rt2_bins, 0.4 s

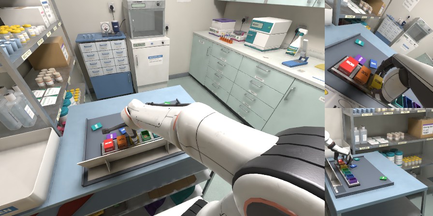R 515 102 61, 1 -2 -100, 100 0 1, 46, tips 20 33 176, 34 100 178, 9 100 177, -15 61 80, -31 59 73. Base. Camera 20 127 632, 73 -27 -63, -34 -94 0

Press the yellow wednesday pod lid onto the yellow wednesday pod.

0 128 128 135 128 128 128 162 127 111 131 129 137 129 128 136 130 128 128 128 128 128 128 128 128 128
